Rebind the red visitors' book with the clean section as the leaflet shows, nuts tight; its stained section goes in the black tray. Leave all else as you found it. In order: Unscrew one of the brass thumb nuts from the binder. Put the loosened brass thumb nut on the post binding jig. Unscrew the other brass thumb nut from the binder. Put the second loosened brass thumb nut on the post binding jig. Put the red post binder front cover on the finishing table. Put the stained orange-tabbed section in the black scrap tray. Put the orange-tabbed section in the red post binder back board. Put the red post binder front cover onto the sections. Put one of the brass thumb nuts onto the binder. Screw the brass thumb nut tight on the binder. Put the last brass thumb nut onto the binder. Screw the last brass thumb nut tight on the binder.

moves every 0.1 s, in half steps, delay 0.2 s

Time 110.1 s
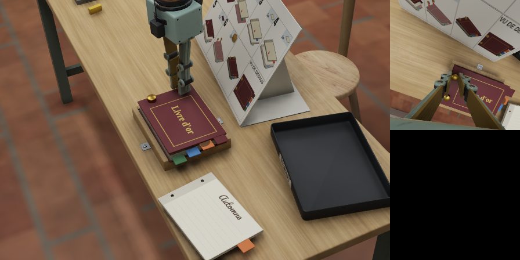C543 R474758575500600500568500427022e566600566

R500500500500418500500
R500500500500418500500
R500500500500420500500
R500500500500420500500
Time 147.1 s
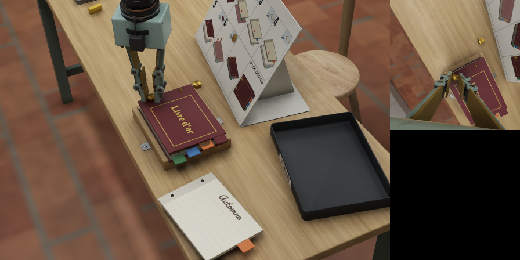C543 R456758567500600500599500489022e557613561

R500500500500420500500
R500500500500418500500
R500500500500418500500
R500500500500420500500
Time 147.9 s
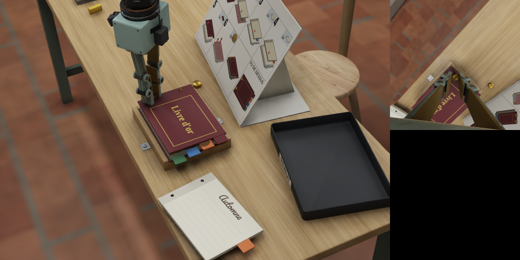C543 R456758567500600500542500591022e557613561

hold
hold
R500500500500500500510
hold
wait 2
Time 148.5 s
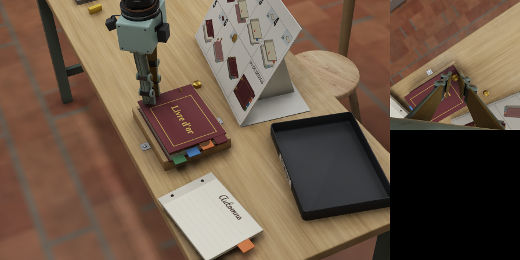C543 R456758567500600500526500596022e557613561

hold
hold
R500500500500514500500
R500500500500546500500
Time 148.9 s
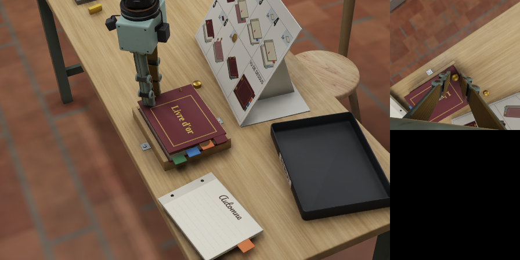C543 R456758567500600500527500596032e557613561

R500500500500570500500
R500500500500580500500
R500500500500582500500
R500500500500580500500
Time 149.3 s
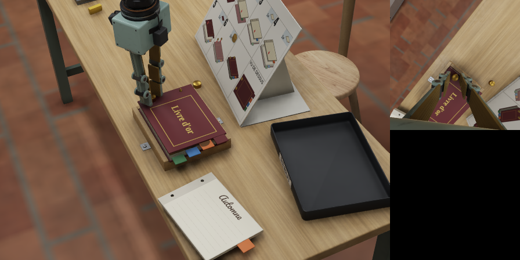C543 R456758567500600500561500579032e557613561

R500500500500580500500
R500500500500580500500
R500500500500580500500
R500500500500580500500
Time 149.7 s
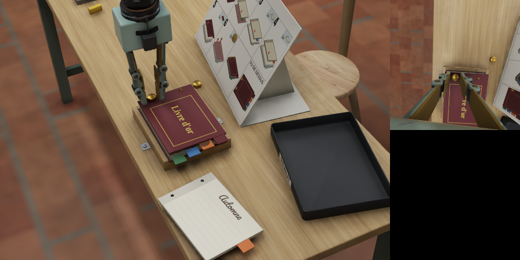C543 R456758567500600500593500536032e557613561

R500500500500582500500
R500500500500582500500
R500500500500580500500
R500500500500580500500
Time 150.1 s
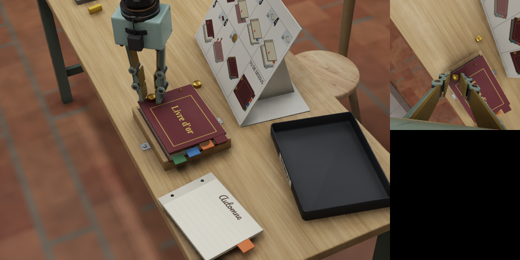C543 R456758567500600500594500467032e557613561

R500500500500580500500
R500500498500580500500
R500500498500580500500
R500500500500580500500
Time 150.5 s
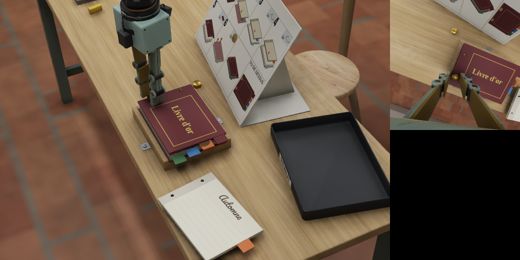C543 R456758567500600500563500423032e557613561

R500500502500580500500
R500500500500582500500
R500500500500582500500
R500500500500580500500
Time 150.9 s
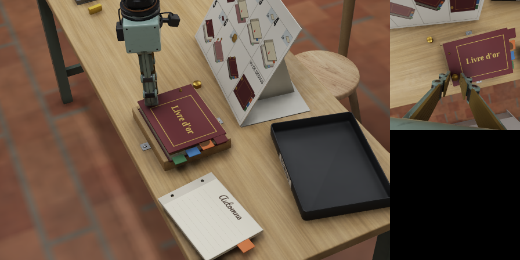C543 R456758567500600500498500400032e557612561

R500500500500580500500
R500500500500580500500
R500500500500580500500
R500500500500580500500
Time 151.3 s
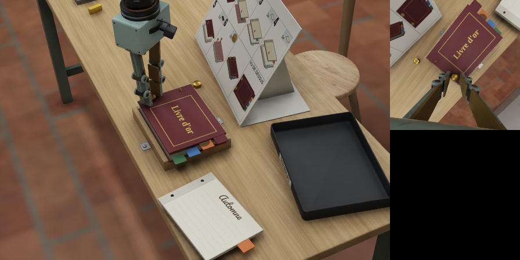C543 R456758567500600500440500420032e557613561

R500500500500580500500
R500500500500580500500
R500500500500580500500
R500500500500580500500
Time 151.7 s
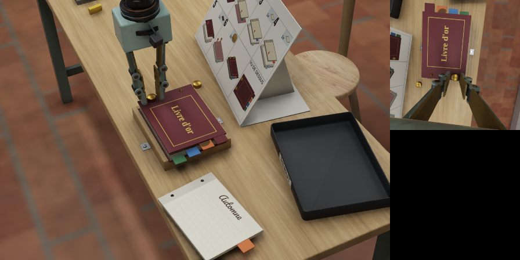C543 R456758567500600500405500470032e557613561

R500500500500580500500
R500500500500580500500
R500500500500582500500
R500500500500582500500
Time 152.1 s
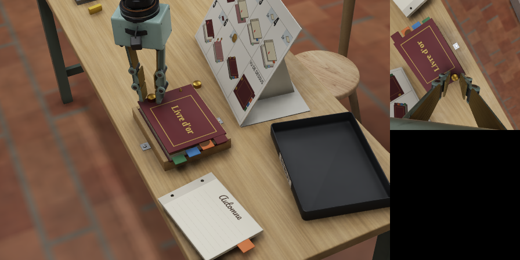C543 R456758567500600500405500531032e557613561

R500500500500580502500
R500500500500580502500
R502500500500580500500
R500500500500578500500
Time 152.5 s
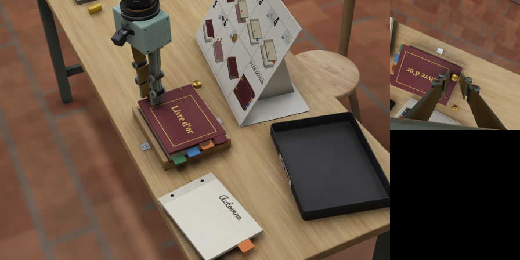C543 R456758567500600500435500576032e557613561

R500500500500552500500
R500500498500520500500
hold
R500500500
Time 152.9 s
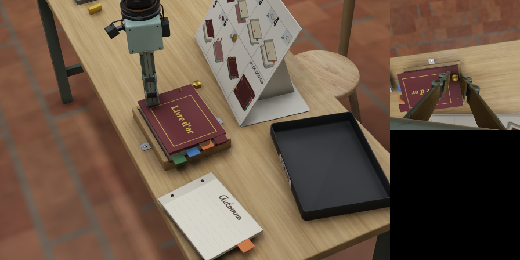C543 R456758567500600500485500599032e557612561

R500500502500498500478
R500500500
hold
hold
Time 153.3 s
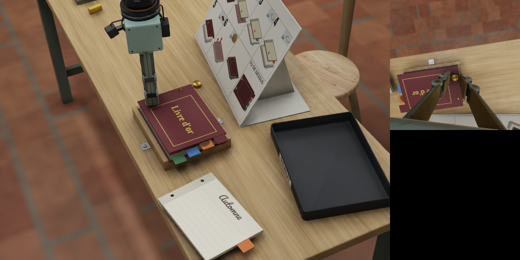C543 R456758567500600500485500599032e557613561

hold
hold
R500500500500498500500
R500500500500472500500
R500500500500440500500
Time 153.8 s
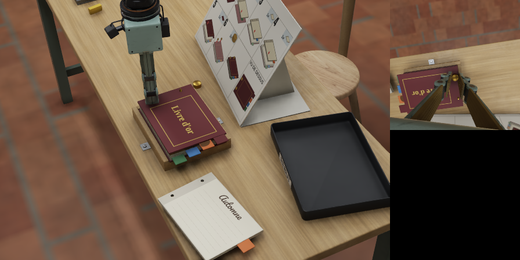C543 R456758567500600500484500599022e557613561

R500500500500422500500
R500500500500420500500
R500500500500420500500
R500500500500418500500
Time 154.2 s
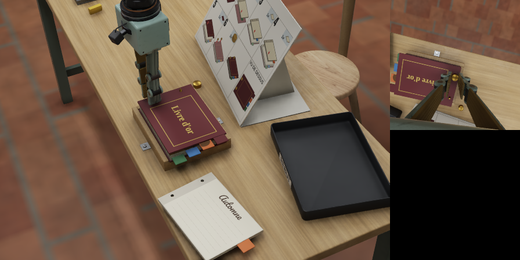C543 R456758567500600500448500586022e557613561

R500500500500418500500
R500500500500420500500
R500500500500420500500
R500500500500420500500
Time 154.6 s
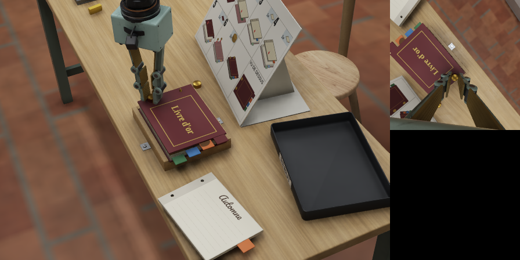C543 R456758567500600500405500532022e557612561

R500500500500420500500
R500500500500420500500
R500500500500420500500
R500500500500418500500
